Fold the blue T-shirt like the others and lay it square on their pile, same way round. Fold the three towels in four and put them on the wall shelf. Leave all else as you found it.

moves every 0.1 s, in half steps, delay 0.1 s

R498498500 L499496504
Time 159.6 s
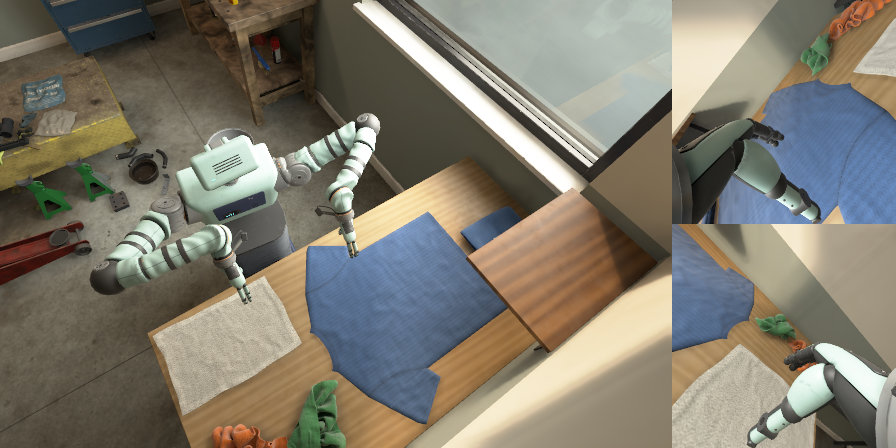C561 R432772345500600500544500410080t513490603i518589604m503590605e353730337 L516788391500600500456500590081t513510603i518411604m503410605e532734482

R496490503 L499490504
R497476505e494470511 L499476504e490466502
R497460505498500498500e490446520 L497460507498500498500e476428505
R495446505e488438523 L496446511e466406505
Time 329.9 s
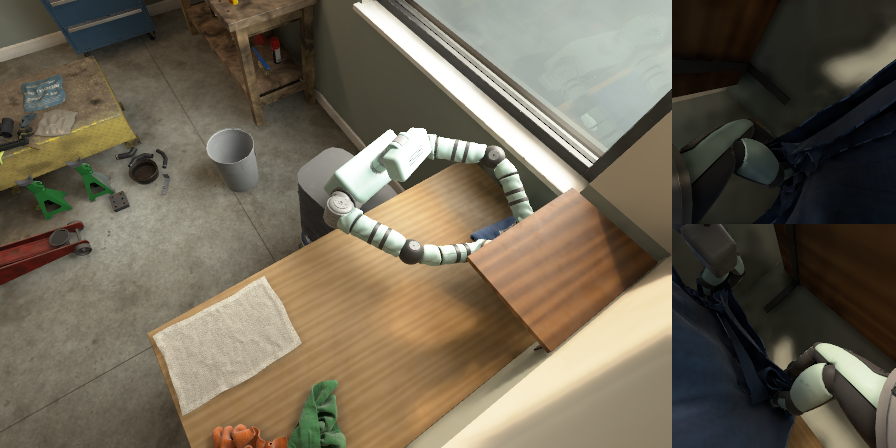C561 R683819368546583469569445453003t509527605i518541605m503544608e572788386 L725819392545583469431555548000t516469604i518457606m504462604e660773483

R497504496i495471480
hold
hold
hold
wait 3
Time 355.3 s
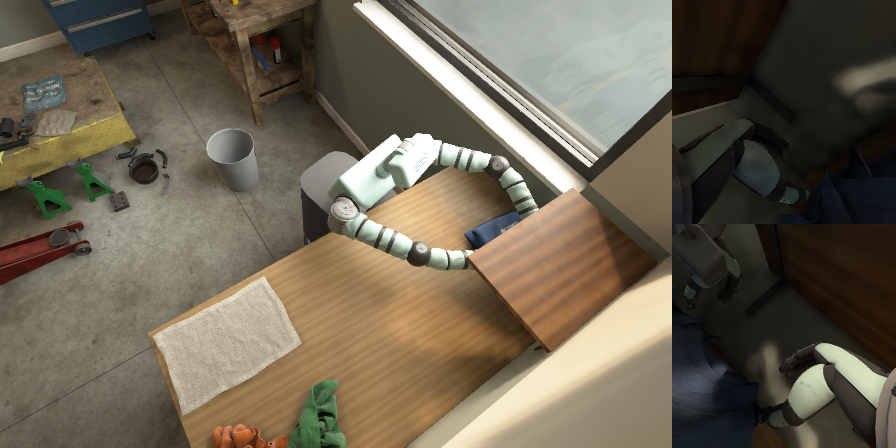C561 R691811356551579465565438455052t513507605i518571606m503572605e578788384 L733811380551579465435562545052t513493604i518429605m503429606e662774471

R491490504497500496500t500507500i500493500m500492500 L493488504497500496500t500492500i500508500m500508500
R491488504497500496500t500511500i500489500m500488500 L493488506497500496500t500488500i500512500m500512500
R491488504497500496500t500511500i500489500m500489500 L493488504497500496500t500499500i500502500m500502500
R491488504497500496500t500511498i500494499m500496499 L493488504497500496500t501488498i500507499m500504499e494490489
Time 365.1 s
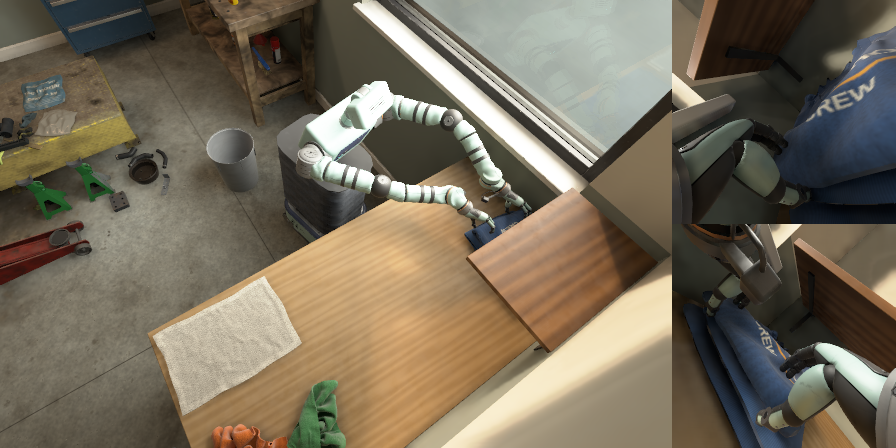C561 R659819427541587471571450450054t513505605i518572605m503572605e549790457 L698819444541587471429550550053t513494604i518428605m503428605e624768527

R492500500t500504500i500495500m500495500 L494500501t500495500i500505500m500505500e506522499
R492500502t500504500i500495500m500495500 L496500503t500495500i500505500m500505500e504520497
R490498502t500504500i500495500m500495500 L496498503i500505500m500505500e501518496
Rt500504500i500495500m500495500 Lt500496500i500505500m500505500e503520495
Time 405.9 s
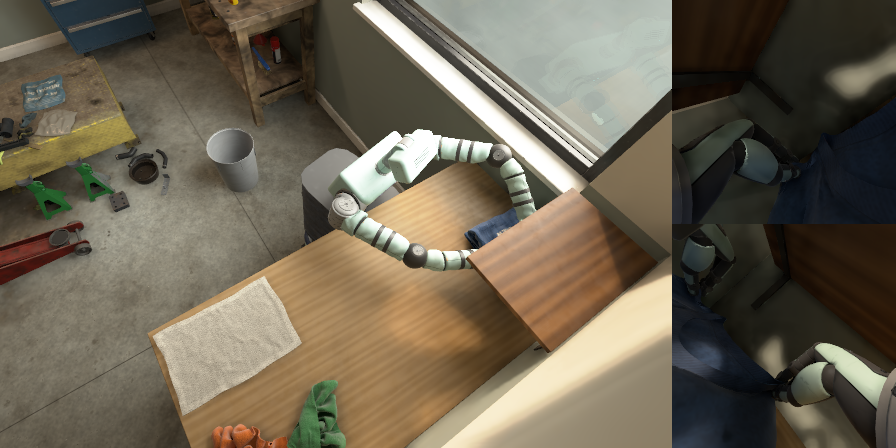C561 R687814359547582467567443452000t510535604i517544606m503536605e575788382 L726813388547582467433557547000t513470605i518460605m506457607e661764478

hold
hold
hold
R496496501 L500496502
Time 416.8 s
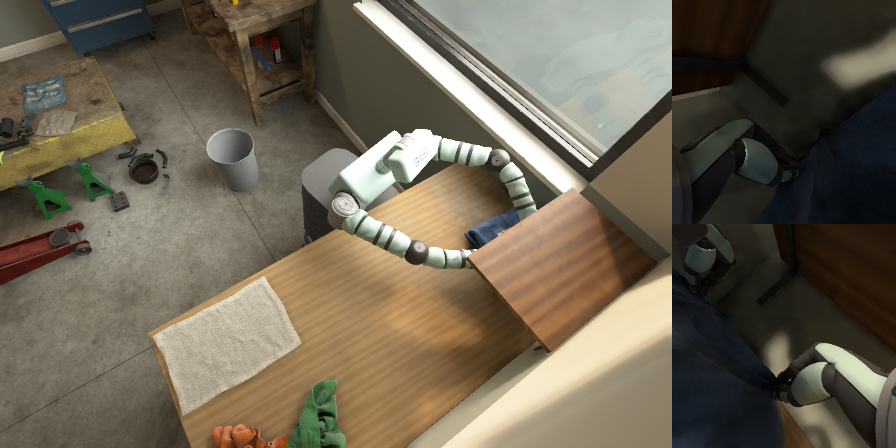C561 R688818358544584468569446452000t509535604i516545606m502539605e577790386 L730818387545584469431554548000t513470605i517458605m504457606e661769475

R492494502t503479501i501518499m501515500 L496492501t500516500i500480499m500483499
R492492502t501489500i500510499m501510500 L496492503t500510500i500490499m500491499
Rt500496500i500503500m501505500 L496492503t500504500i500497499m500497499
R494492501 L496492501
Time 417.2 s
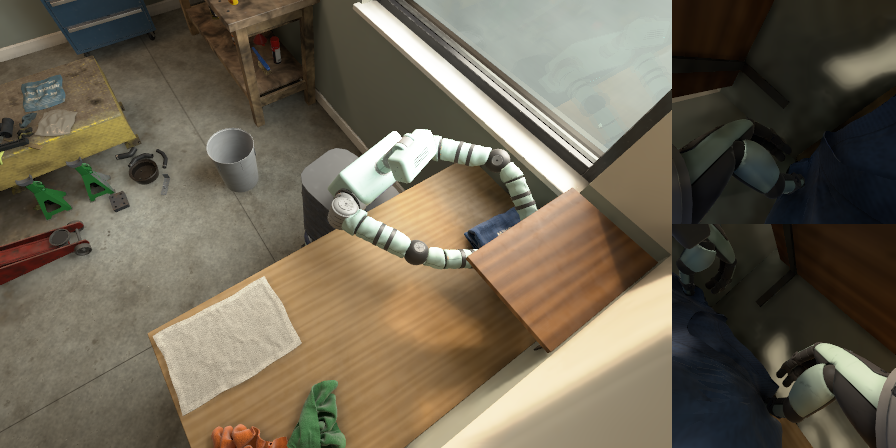C561 R688817359544584468569446452030t513517604i518562605m503559605e577789386 L730817387545584469432554548032t513483604i518438605m504439605e661768475

R494490501 L494490501
R494488501500500498500 L494488501500500498500
R494486499499500496500 L496484501497500496500
R494484499497500496500 L496482501
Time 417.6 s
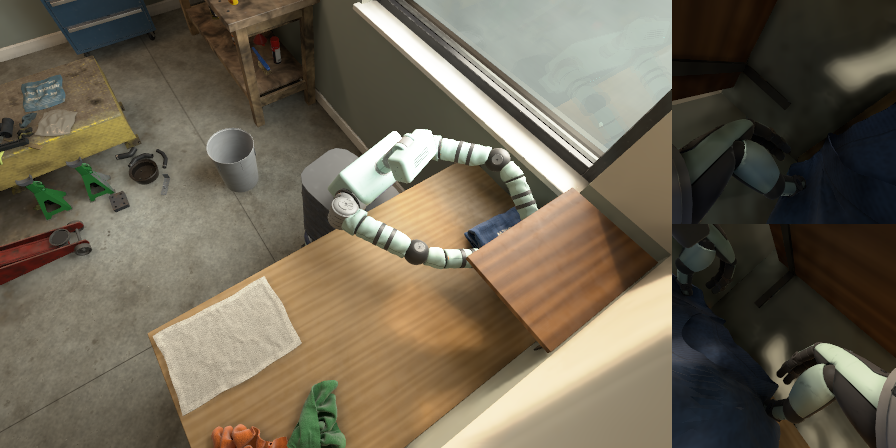C561 R688816359545584468568445452032t513517604i518561605m503562605e577789386 L730816387545584469432555548033t513484604i518438605m504438605e661767475

R494482501497500496500 L496482501497500496500
R494482501 L496480501
R494482501499500496500 L496480501497500496500
R494482501497500496500 L496482501
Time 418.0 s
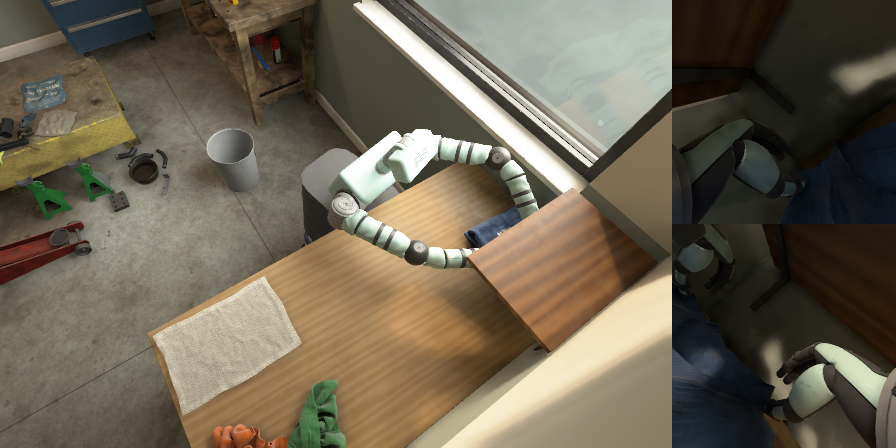C561 R688812358547582467567443453032t513517604i518561605m503562605e576788385 L730812387547582467433557547033t513484604i518438605m504438605e661766476

R494488501 L496488501500500498500
R494492501500500498500 L496494503500500498500
hold
hold
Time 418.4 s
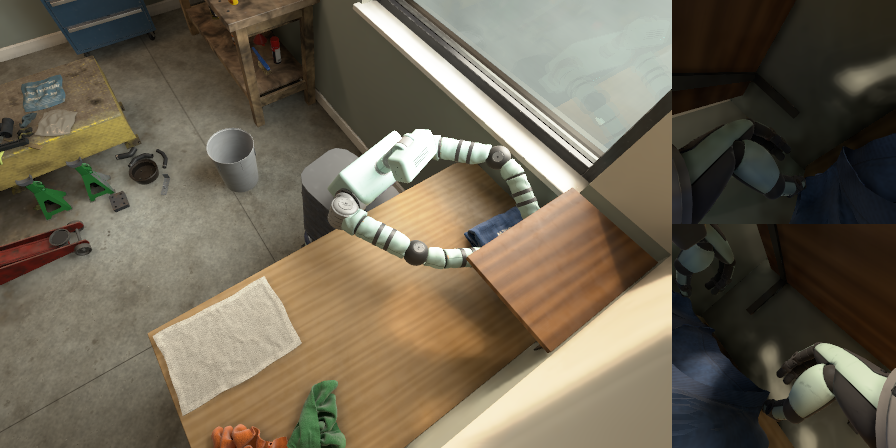C561 R688810358548581466566441453032t513517604i518561605m503562605e576787384 L730810387548581466434559547033t513484604i518438605m504438605e661766477

hold
L496496501 B494501500
B484502500
R491492506 B473504500
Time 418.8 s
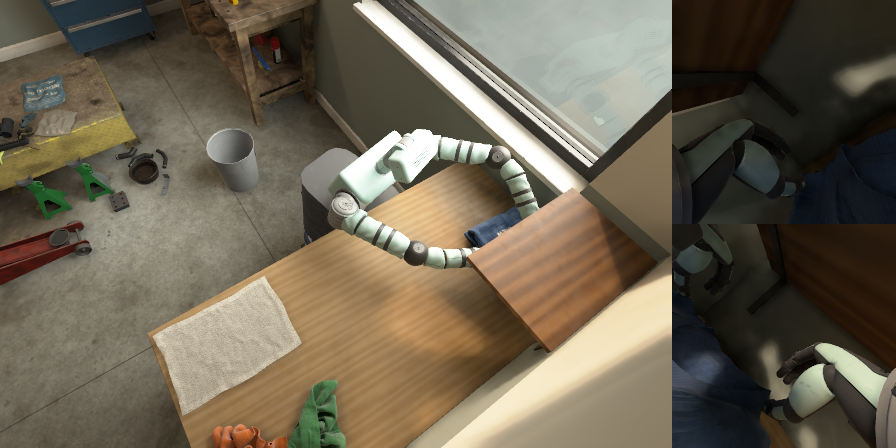C561 R688811359548581466566441453032t513517604i518561605m503562605e575787385 L729812387548581466434558547033t513484604i518438605m504438605e660766477

B463505501
B454506501
R491496504 B447508501
B442509500
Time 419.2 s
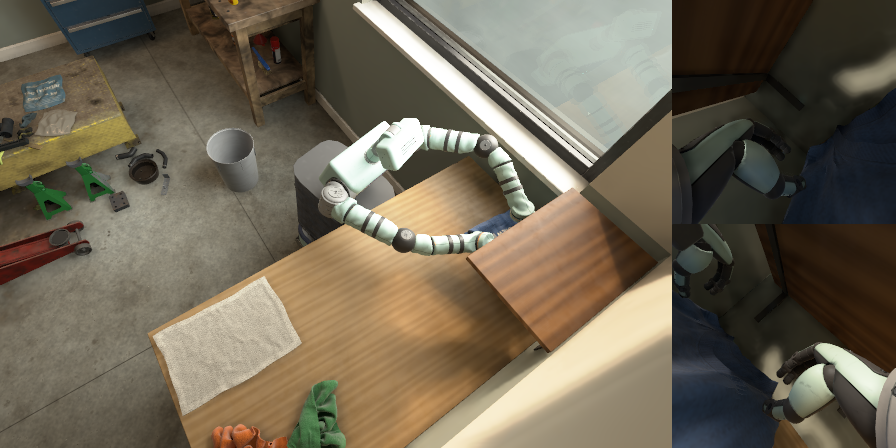C561 R677810374548581466566441453032t513517604i518561605m503562605e566787397 L718810403548581466434559546033t513484604i518438605m504438605e651765491

B438509501
B435509501
B436509501
B439509501
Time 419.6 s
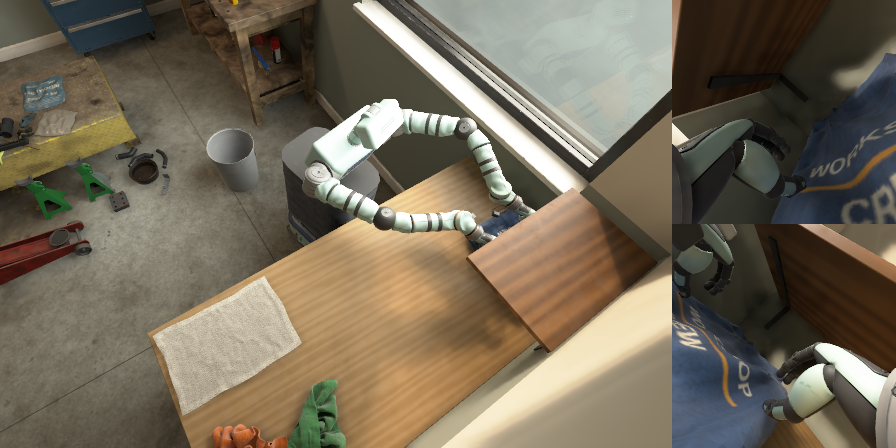C561 R660810397548581466566441454032t513517604i518561605m503562605e550787419 L702810426548581466434559546033t513484604i518438605m504438605e635765513

B443508501
B448507500
B456506500
B466505501
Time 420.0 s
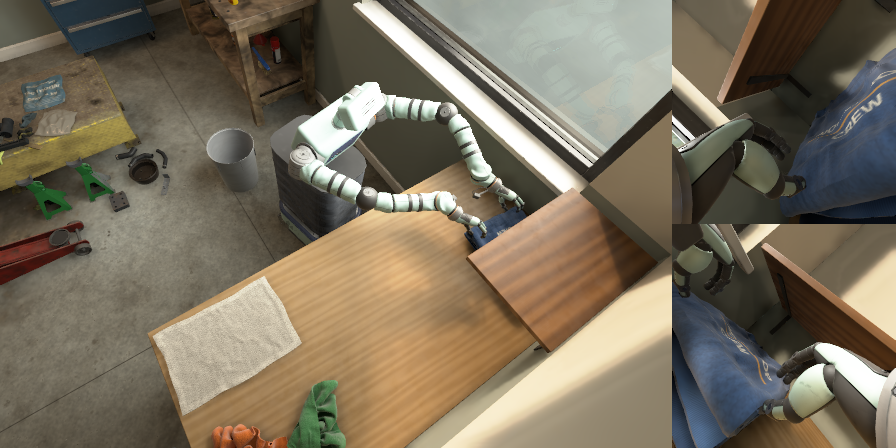C561 R645810417548581466566441454032t513517604i518561605m503562605e535787441 L687810446548581466434559546033t513484604i518438605m504438605e619766533

B476504501
B486502500
hold
R497498496
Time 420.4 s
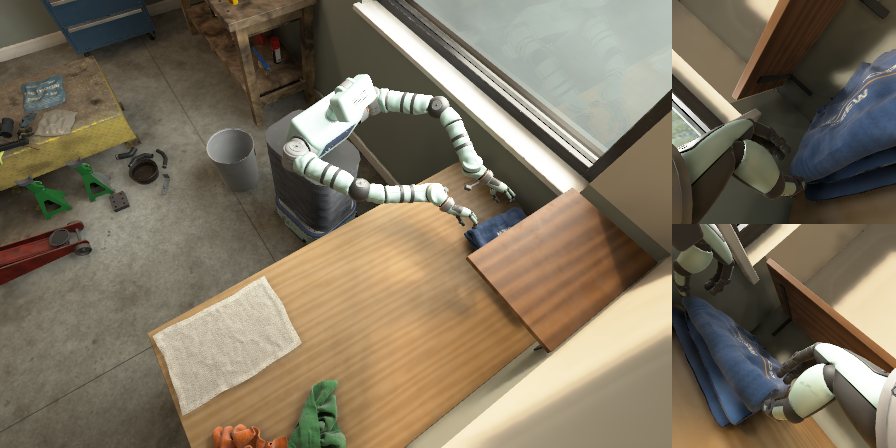C561 R640810425548581466566441454032t513517604i518561605m503562605e528787450 L682810454548581466434559546033t513484604i518438605m504438605e612766542

hold
hold
hold
hold
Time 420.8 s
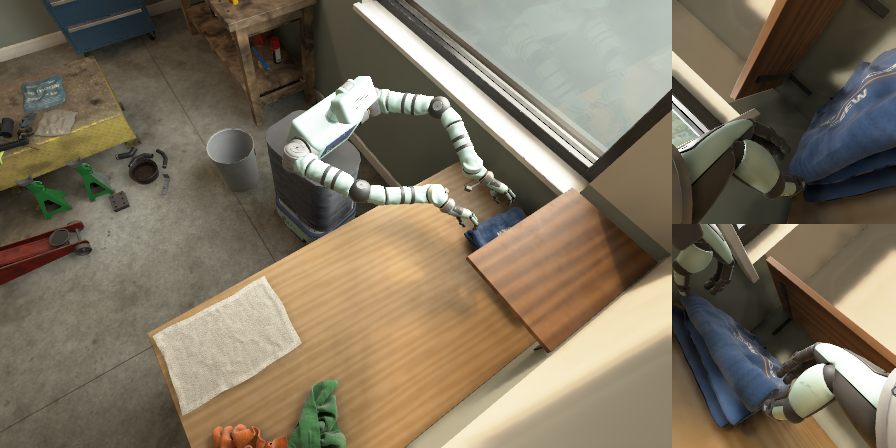C561 R641810424548581466566441454032t513517604i518561605m503562605e528787450 L682810453548581466434559546033t513484604i518438605m504438605e612766543

hold
hold
hold
hold
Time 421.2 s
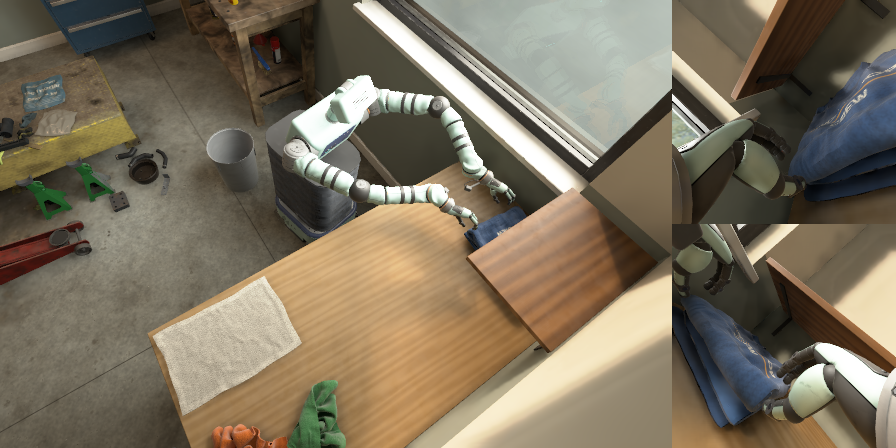C561 R640810424548581466566441454032t513517604i518561605m503562605e528787450 L682811453548581466434559546033t513484604i518438605m504438605e612766543

R492490502 L495490503
R492478502e504502518 L495478503e497502495
R493462504500500498500e503492534 L495462503500500498500e493494495
R491452504e505472552 L493450504498500498500e484484491
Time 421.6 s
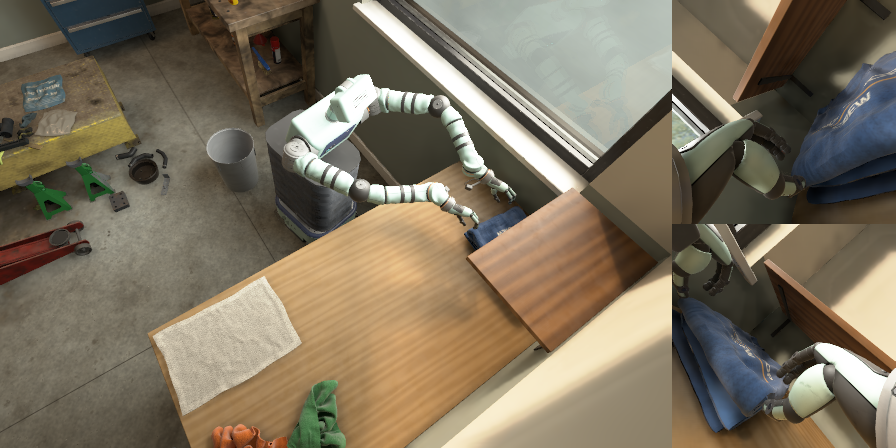C561 R641807424549581467566441454032t513517604i518561605m503562605e528787450 L682807453549581466434559546033t513484604i518438605m504438605e612765543

R491446504498500498500e510454567 L493446506e481480486
R487426507497500496500e504440556 L495440503e478476484
R482408510495500497500e495434536 L496448501e478480482
R480402510495500495500e491432524 L496456499e476484481
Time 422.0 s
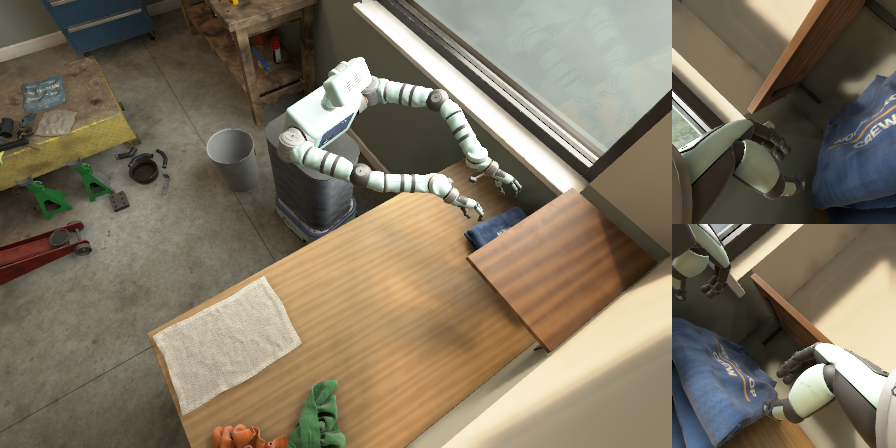C561 R640792426550579465565439455032t513517604i518561605m503562605e528777460 L681795454549580465434560546033t513484604i518438605m504438605e609758543

R480404512495500495500e491432524 L496460501e475486479
R480412514495500495500e491434526 L494462501e473488477
R479406515495500495500e491432524 L495458503e470490475
R478402513495500495500e488432523 L493450506500500498500e469486478
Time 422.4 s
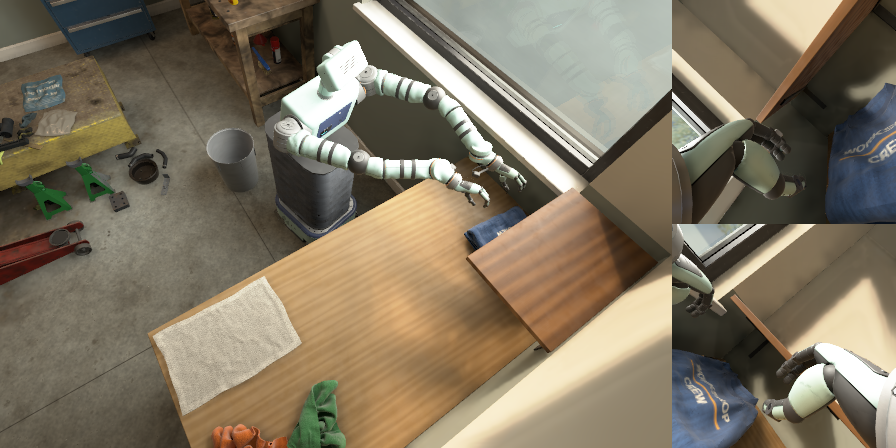C561 R637771428553576462563435458032t513517604i518561605m503562605e526762465 L682786454549580466434559546033t513484604i518438605m504438605e604752541

R478408513497500495500e491434524 L487436507497500496500e472474485
R479412515497500495500e491436524 L484420510497500495500e477458497
R479408515495500495500e490434522 L482406514495500495500e480446504
R479412515495500495500e490436522 L482408514495500495500e483446506
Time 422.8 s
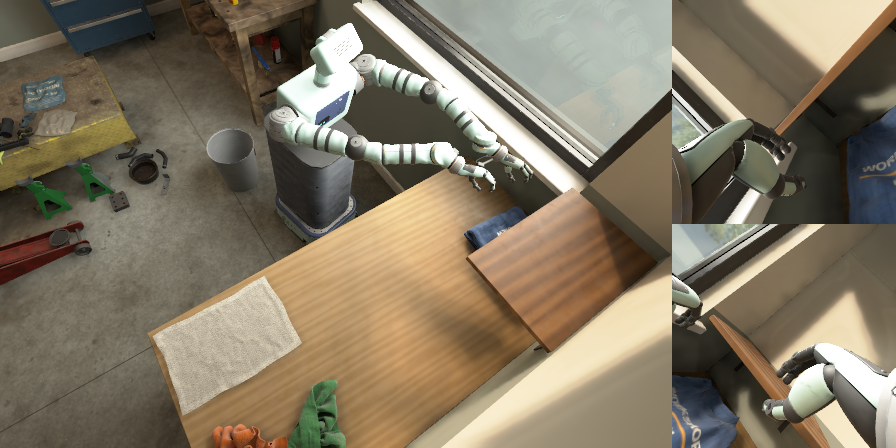C561 R635750430556572459560431460032t513517604i518561605m503562605e523746469 L681771454551578464436562545033t513484604i518438605m504438605e598744539

R479416515495500495500e490438520 L482410514497500495500e482448504
R480426512e493442524 L484422511497500496500e482458500
R484446510497500496500e496452529 L486444509e483472495
R489472504 L489472506e487488495
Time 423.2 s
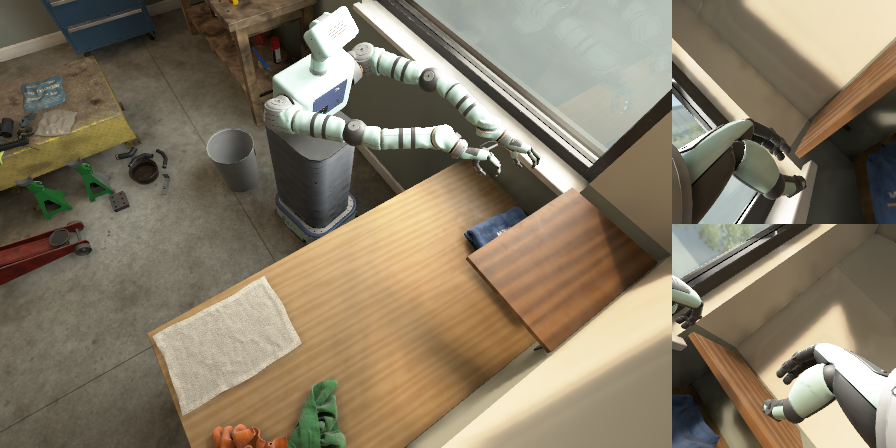C561 R632733433558569457558428462032t513517604i518561605m503562605e520732473 L679752456553576462437565543033t513484604i518438605m504438605e595731541

L493490504500500498500e497500496
hold
hold
hold
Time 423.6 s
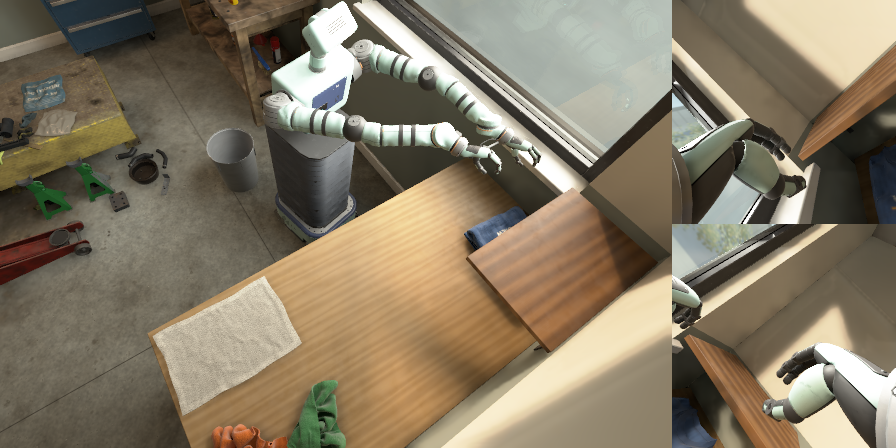C561 R632732433558569457558427463032t513517604i518561605m503562605e520729475 L679751456553576462438565543033t513484604i518438605m504438605e594729541

hold
B500498500
B498491498
B496481496
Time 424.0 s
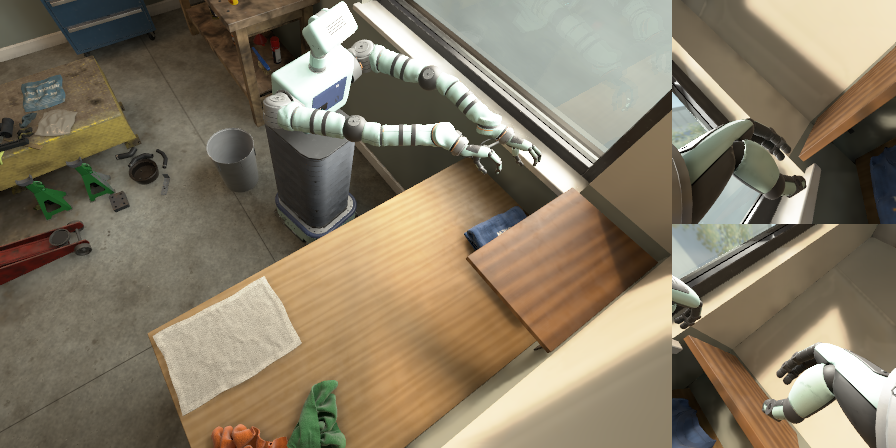C561 R632731433558568456558427463032t513517604i518561605m503562605e520729474 L679751456553575461438566543033t513484604i518438605m504438605e594728541

B495470494
R476494495 B494461491
B492453489
B491447489
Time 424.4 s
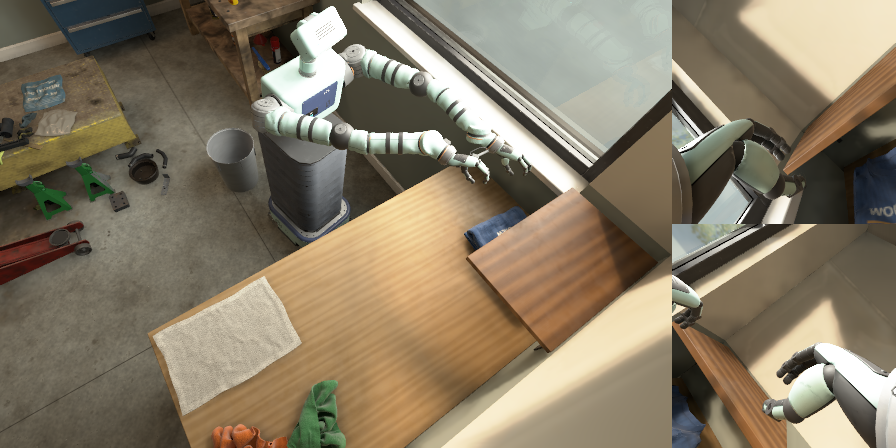C561 R617732421557569455557427461032t513517604i518561605m503562605e508729465 L664751443552575460439566544033t513484604i518438605m504438605e583728531

B490442488
B489438486
B489435486
B489434486
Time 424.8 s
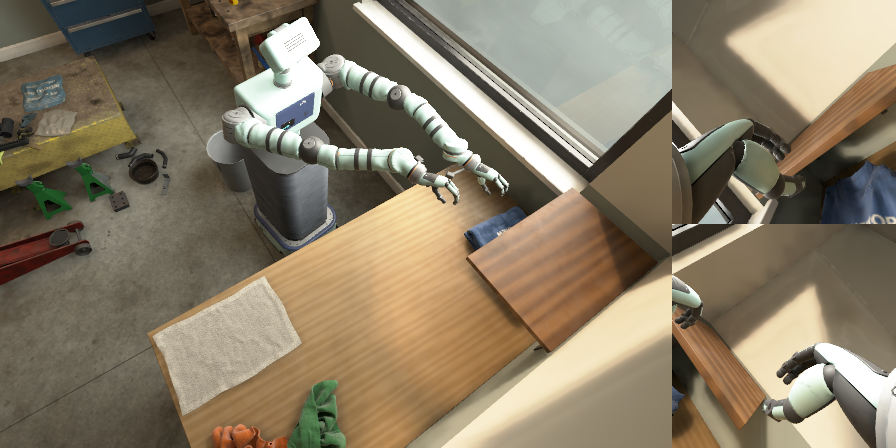C561 R590732401556569453555427459032t513517604i518561605m503562605e483729450 L638751421550576458440566546033t513484604i518438605m504438605e561728513

B489436486
B489438486
B490442487
B491448489
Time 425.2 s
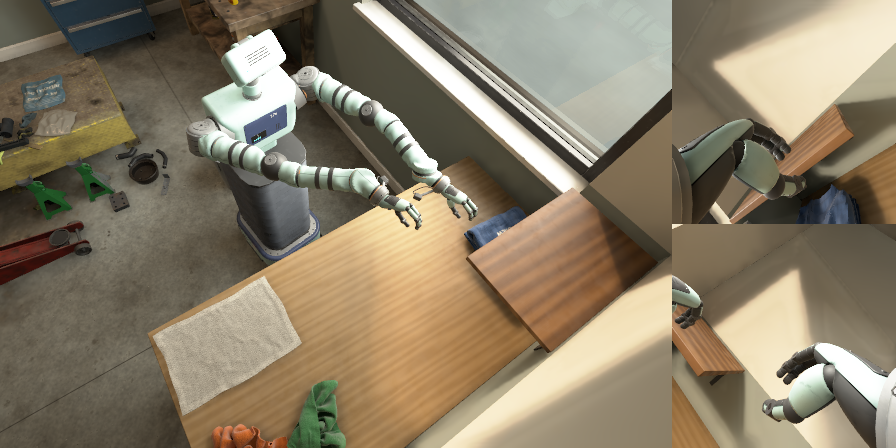C561 R558731379554568451553427457032t513517604i518561605m503562605e455729433 L608751397549575456443566549033t513484604i518438605m504438605e535728493

B492456490
B494464492
B496473494
B497483496
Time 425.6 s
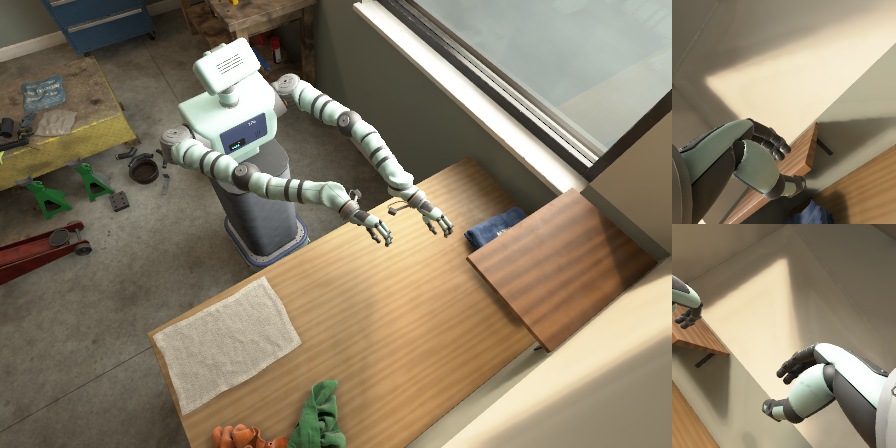C561 R537731366553568449552427455032t513517604i518561605m503562605e434729422 L587750383548575455444566551033t513484604i518438605m504438605e517728480

B499492498
B501494500
B503488499
B505479498
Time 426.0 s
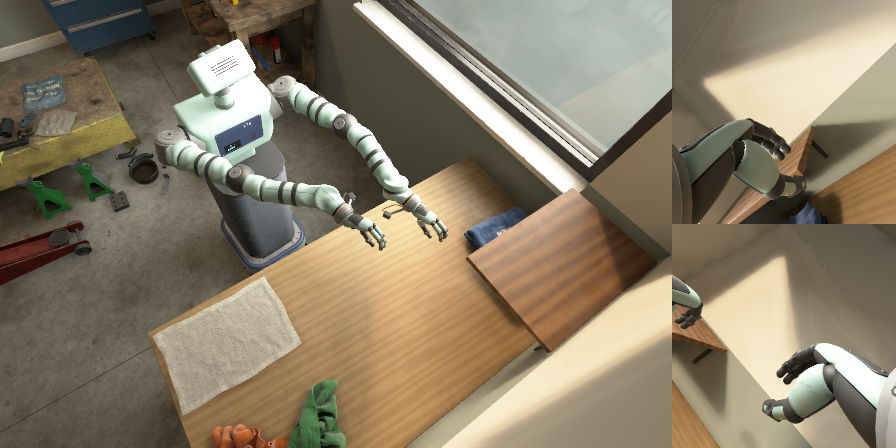C561 R535731364552568449552427455032t513517604i518561605m503562605e429729419 L584751381547575454444566551033t513484604i518438605m504438605e512729476

B507469496
B509460495
B511452495
B513446494
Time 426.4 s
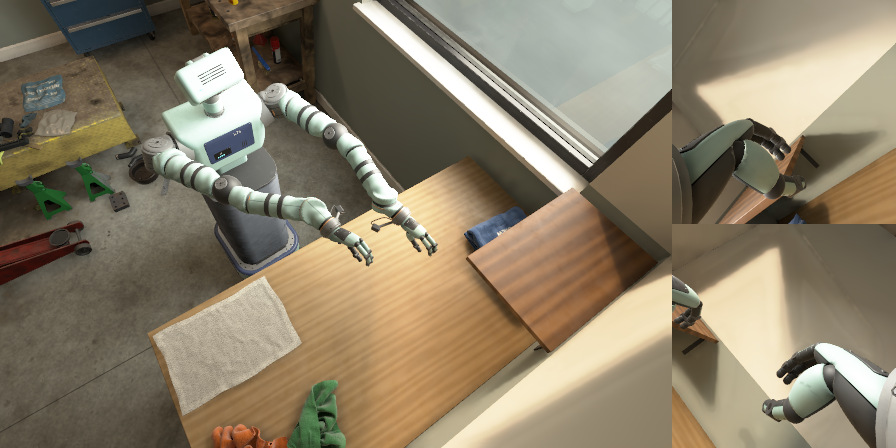C561 R522731349551568448551427454032t513517604i518561605m503562605e419730408 L572751366547575454445566552033t513484604i518438605m504438605e502728464

B513441493
B514438493
B515436493
B515435492
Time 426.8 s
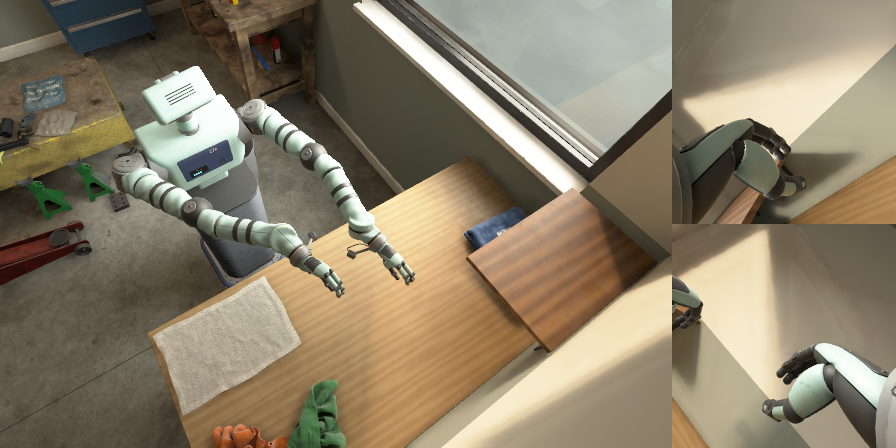C561 R502731327550568447550427453032t513517604i518561605m503562605e401729388 L552751342546575453446566553033t513484604i518438605m504438605e485728442

B514435492
B514438493
B513442494
B512447494
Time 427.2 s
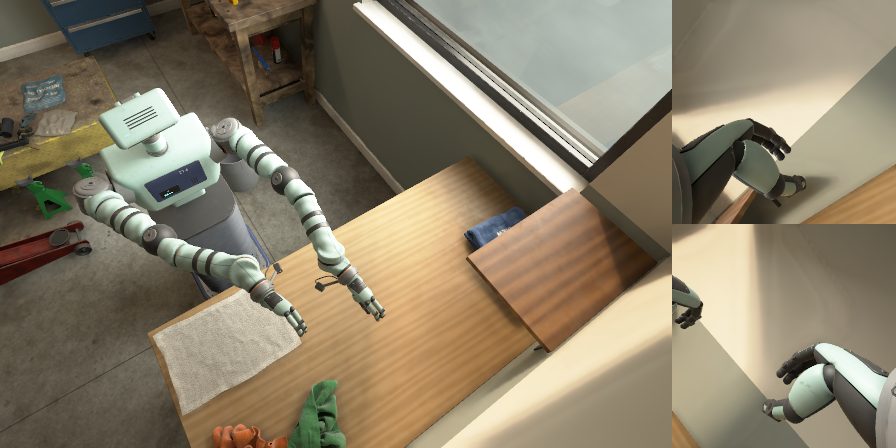C561 R478731302549568446549427452032t513517604i518561605m503562605e379729366 L529750316545575452447566554033t513484604i518438605m504438605e465728418

B510454494
B509461495
B507469496
B505479498
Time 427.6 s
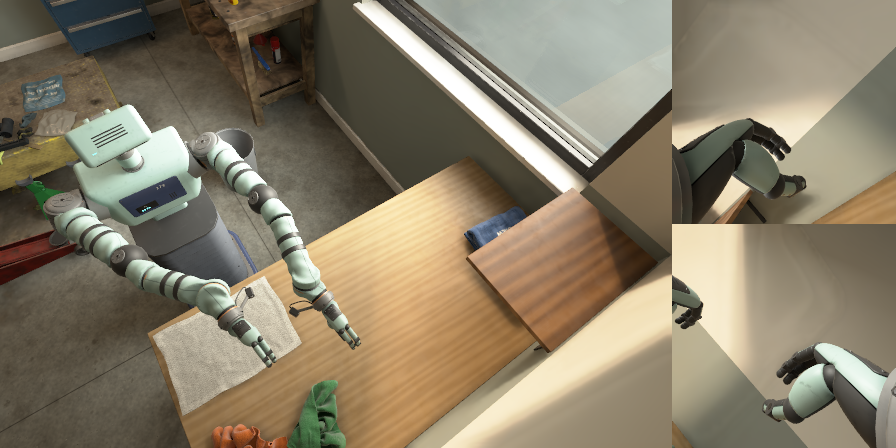C561 R462731285548568445548427451032t513517604i518561605m503562605e363729350 L513750298544575451448566555033t513484604i518438605m504438605e449728401

B503489499
hold
hold
hold
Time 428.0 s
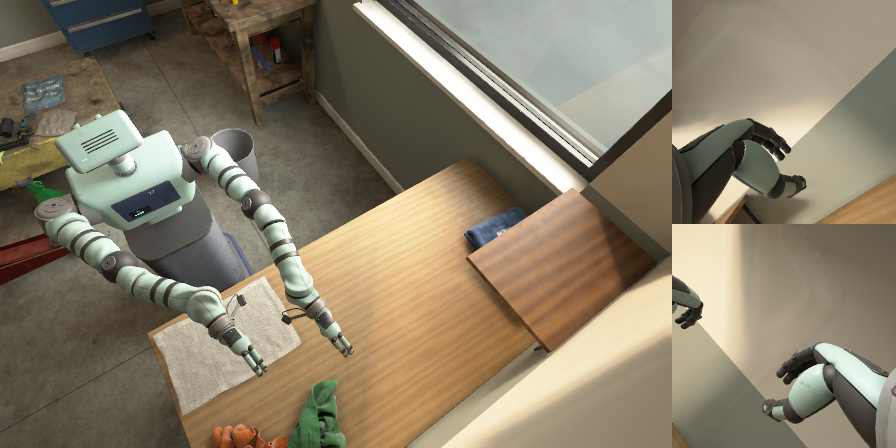C561 R459731282548568445548427451032t513517604i518561605m503562605e358729346 L510750295544575451448566555033t513484604i518438605m504438605e445728396

hold
hold
R464522493507502503500t500498500i500503500m500502500
R441546492512504508500t500494500i500506500m500506500
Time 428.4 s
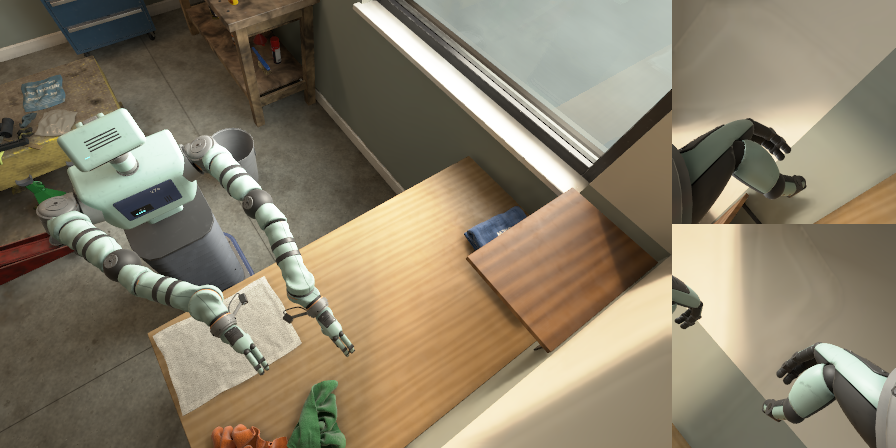C561 R459732283548569445548428451032t513517604i518561605m503562605e358729346 L510751295544575451448566555033t513484604i518438605m504438605e445728396

R433556491515504511500
R435556491515504511500
R437554493515504511500
R437554493517504511500
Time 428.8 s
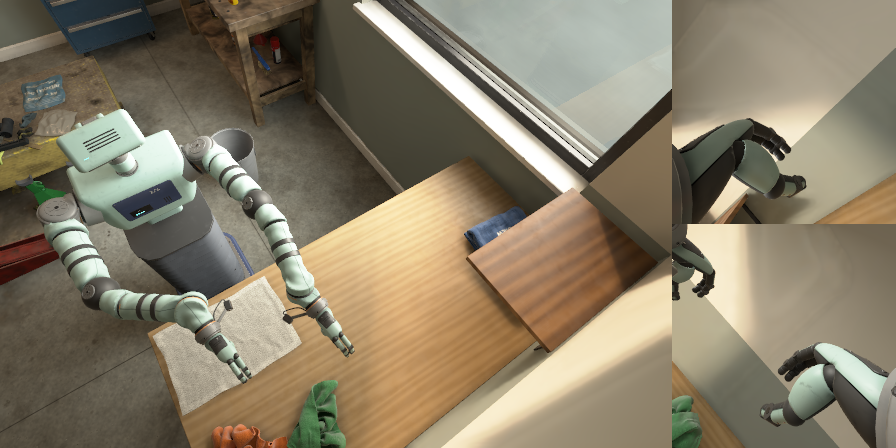C561 R445745280540578451552437442043t512511604i518567605m503568605e344739330 L510751295544575451448566555033t513484604i518438605m504438605e445728396

R437554491517504511500e453528469
R436556489515504511500
R438556488515504511500
R438556488517504511500
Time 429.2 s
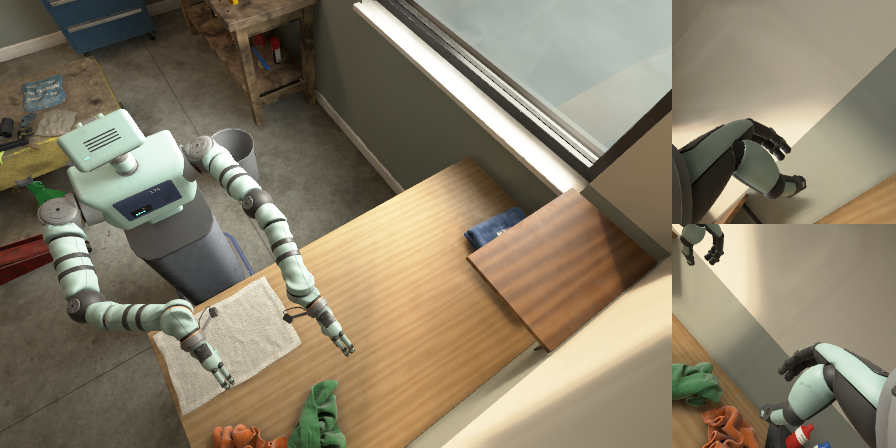C561 R431758278533585460554448434044t512511604i518567605m503568605e333747322 L510751295544575451448566555033t513484604i518438605m504438605e445728396

R439554490517504511500
R439554490515504511500
R441554490515504511500
R441554490515506511500e461516490
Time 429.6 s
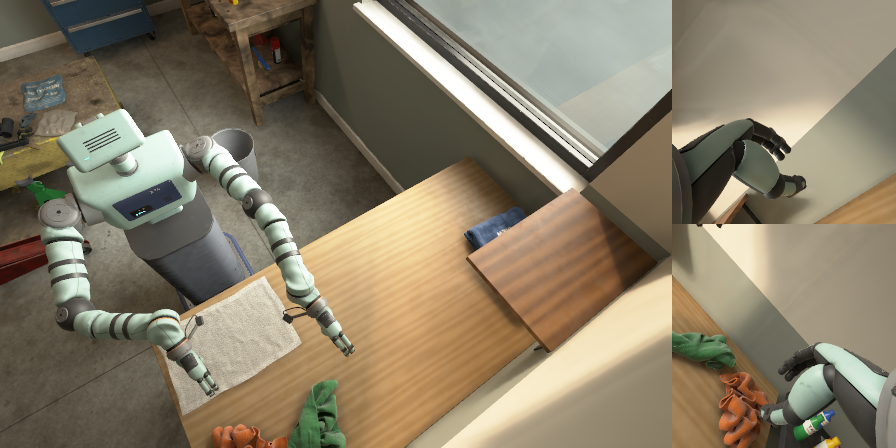C561 R418771276525592469556461427044t512511604i518567605m503568605e322753318 L510750295544575451448566555033t513484604i518438605m504438605e445728396

R438554488515506511500
R440554488515504511500
R441554490515504511500
R441554490515504511500
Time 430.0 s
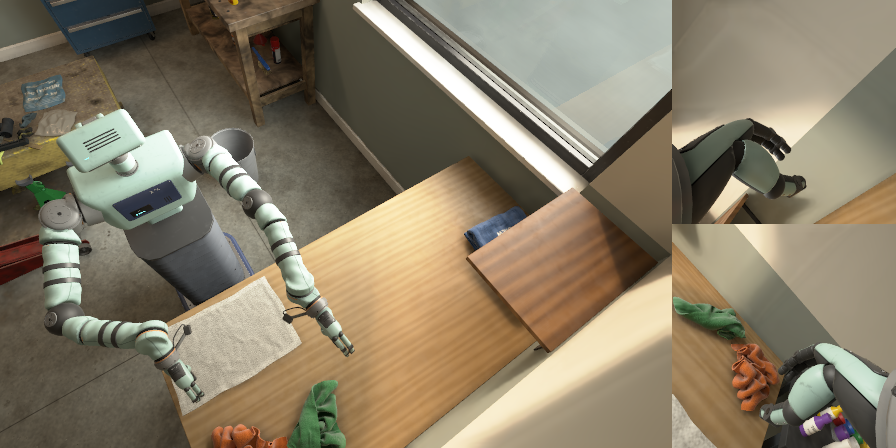C561 R405784273516596479556473421044t512511604i518567605m503568605e313757316 L510751295544575451448566555033t513484604i518438605m504438605e445728396

R441554490516504509500
R441554490514504509500
R441554490515504511500
R441554490515506511500
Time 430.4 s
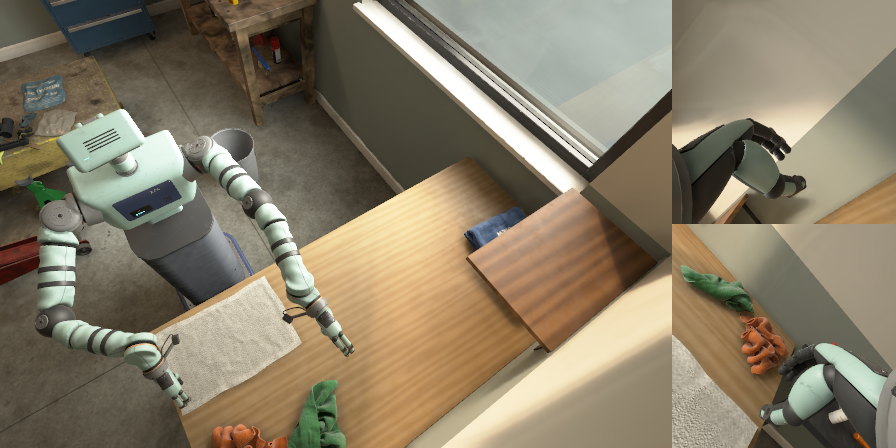C561 R392797271508599489555487417044t512511604i518567605m503568605e304762316 L510750295544575451448566555033t513484604i518438605m504438605e445728396

R441554490515506511500
R445550489514504509500
R466528495
R488508500502500502500
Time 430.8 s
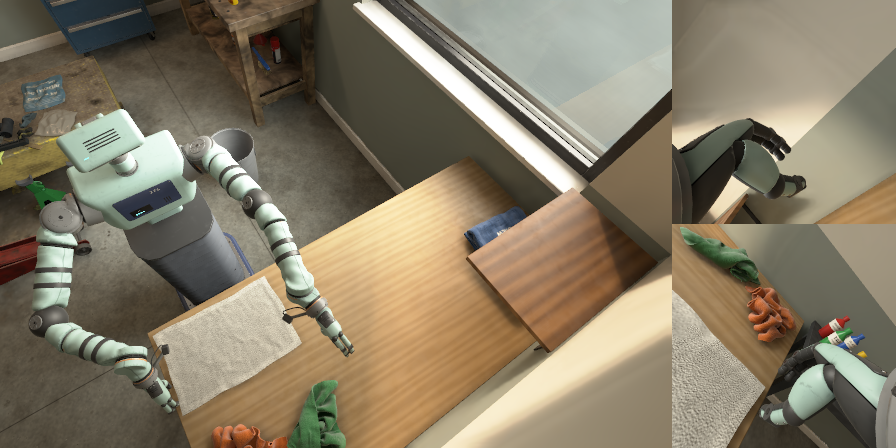C561 R379809269501600500552499415044t512511604i518567605m503568605e297765316 L510750295544575451448566555033t513484604i518438605m504438605e445728396

R498498502500500502500
hold
hold
L491502504497500505500
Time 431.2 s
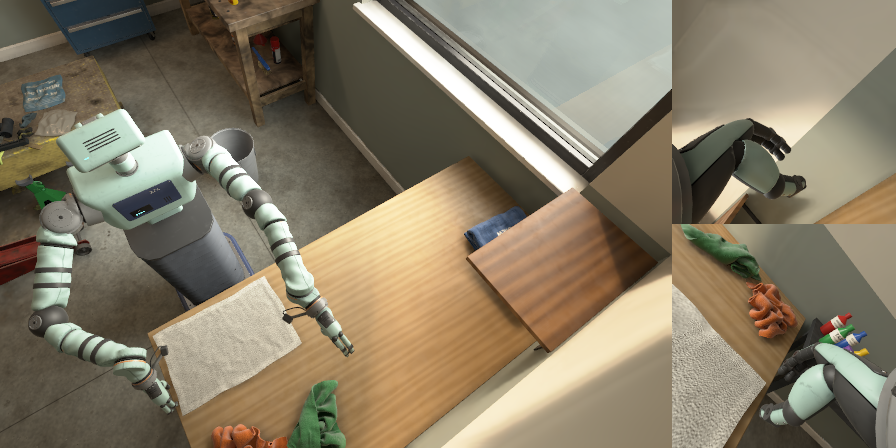C561 R379809269500600500552500415044t512511604i518567605m503568605e296765316 L510750295544575451448566555033t513484604i518438605m504438605e445728396

L481510498491502514500
L467522488482506530500
L449532480473510546500
L435536475464510563500e502520498
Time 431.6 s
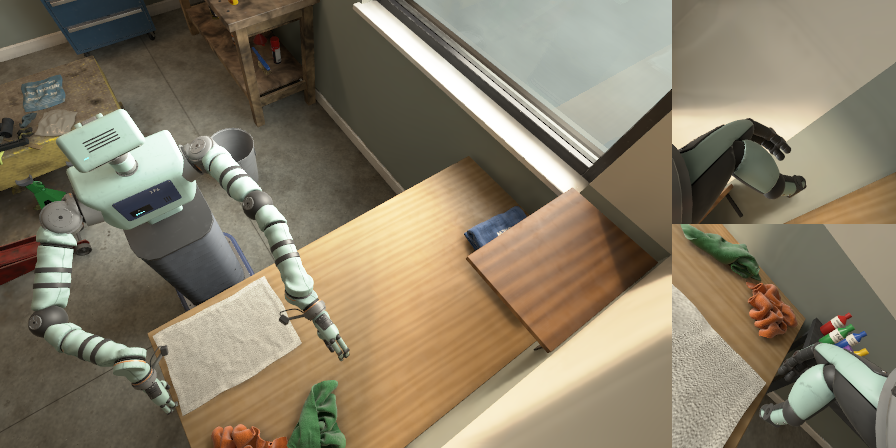C561 R379809269500600500552500415044t512511604i518567605m503568605e296765316 L504755292529577443439561550033t513484604i518438605m504438605e445730396

L423534471455510579500e502520498
R498496502 L412528469448508594500e504528501
L408514470443506610500e504532501
L413498475438504623500e505534503
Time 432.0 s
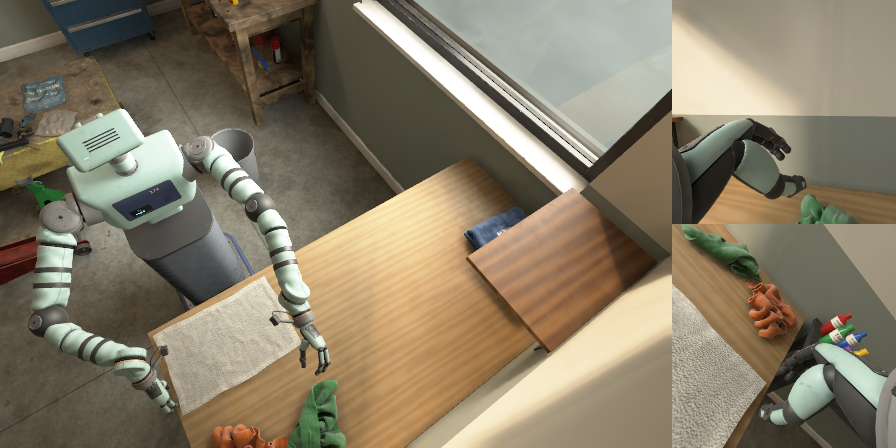C561 R379809269500600500552500415044t512511604i518567605m503568605e296765316 L486761283480554418412526539033t513484604i518438605m504438605e446734396

L426484487432500637500e509538506
L449472498430496647500e508540511
L476468511428490656500e508540511
L501478524428486664500e508542511
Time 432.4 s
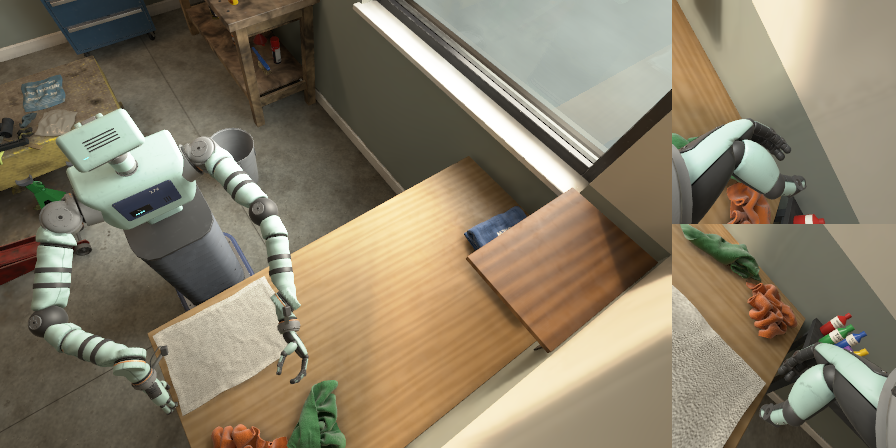C561 R379809269500600500552500415044t512511604i518567605m503568605e296765316 L472755279466471410425450544033t513484604i518438605m504438605e447742397

L528496535428482666500e506544511
L544518546427476668500e502546512
L550548553429470668500e500546512
L545574558434466663500e500542512
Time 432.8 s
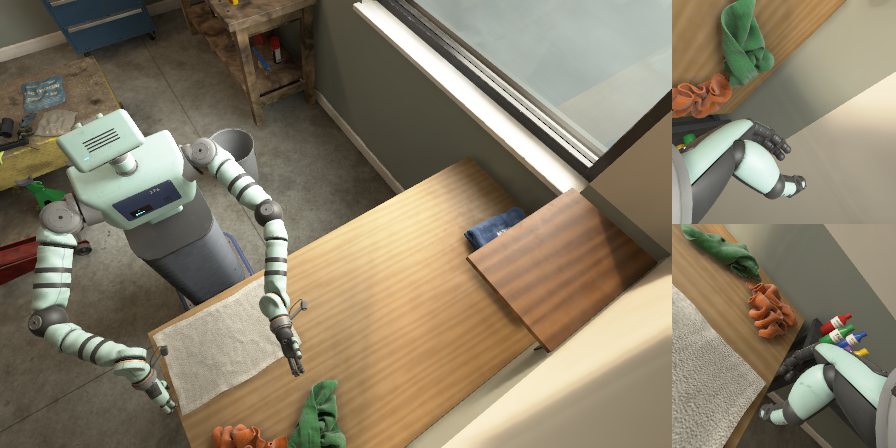C561 R379809269500600500552500415044t512511604i518567605m503568605e296765316 L483755287552437442503434575033t513484604i518438605m504438605e450750401

L531596561436460656500e500542512
L510606559443456649500e499538513
L487610556452454641500e499536513
L466602552459452629500e499532513
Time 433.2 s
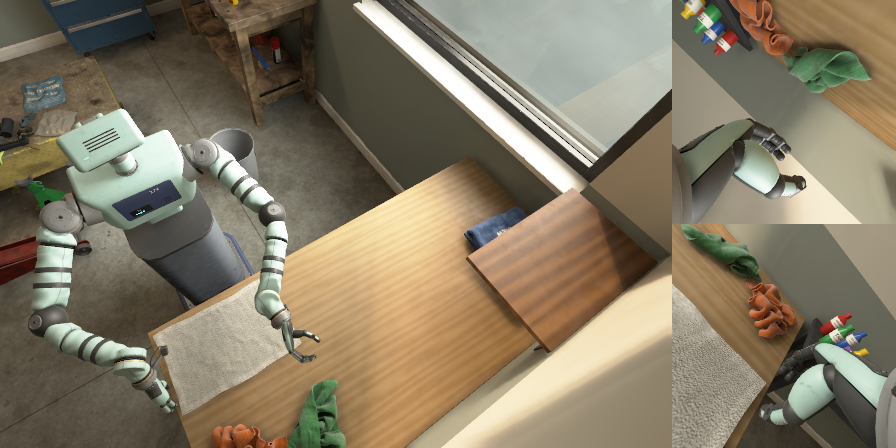C561 R379809269500600500552500415044t512511604i518567605m503568605e297765316 L490780301596518481520496598033t513484604i518438605m504438605e451759405

L449590547467452617500e499530513
L439572541475454605500e498526511
L436556538483458593500e498522511
L437540533488464580500e498520509
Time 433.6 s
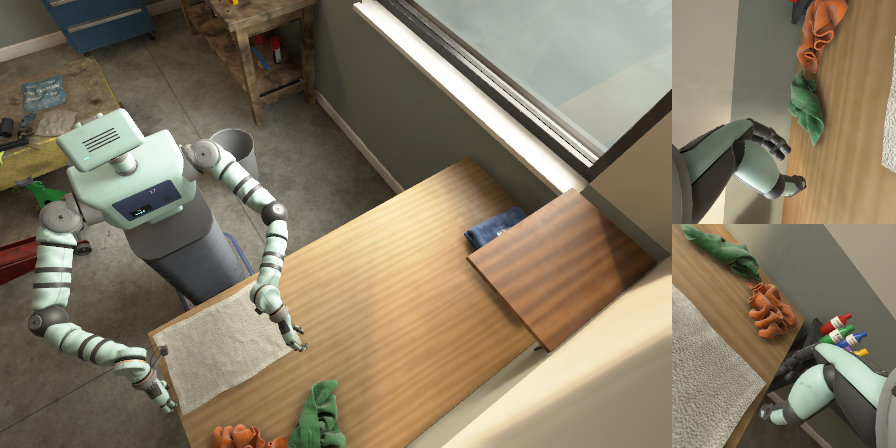C561 R379809269500600500552500415044t512511604i518567605m503568605e297765316 L477802312552585497476518596033t513484604i518438605m504438605e452766409

L444526528493470567500e497516507
L453516522496476552500e499512504
L462508516498482539500
L476502511499490525500
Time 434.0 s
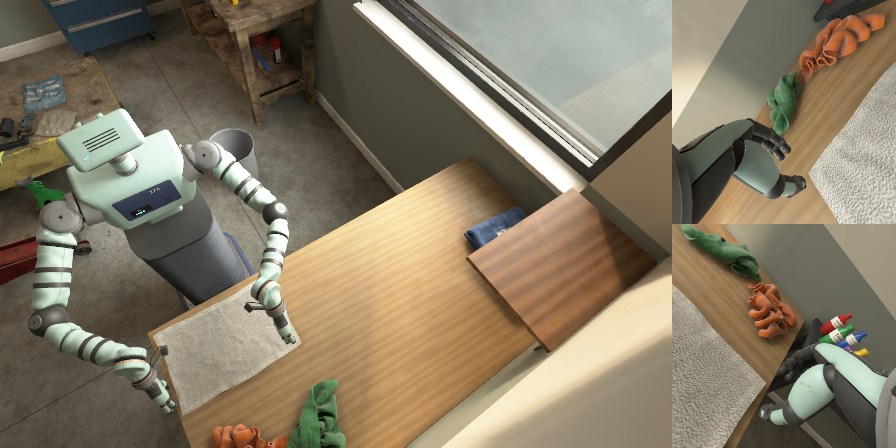C561 R379809269500600500552500415044t512511604i518567605m503568605e297765316 L464808317508600500451504587033t513484604i518438605m504438605e452771412

L489498506500496512500
L496496503
hold
hold
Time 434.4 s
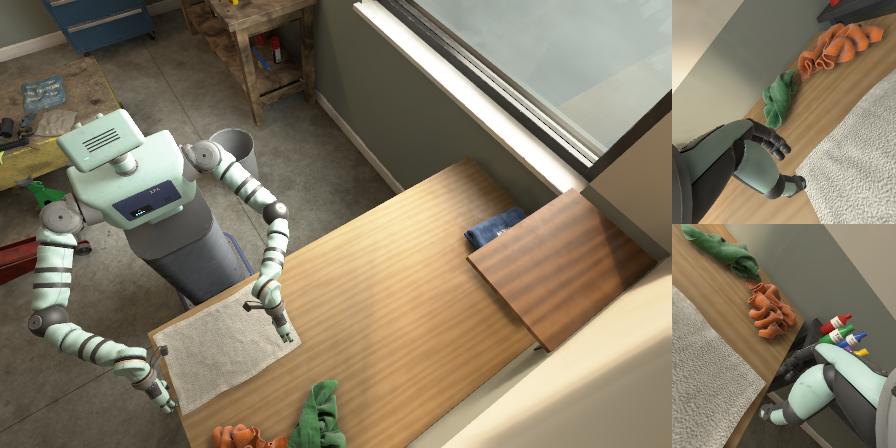C561 R379809269500600500552500415044t512511604i518567605m503568605e297765316 L462809318499600500448500585033t513484604i518438605m504438605e452771413

hold
hold
L501498504
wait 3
R505518495500500502500 L508518498502500500500t500505500i500495500m500495500
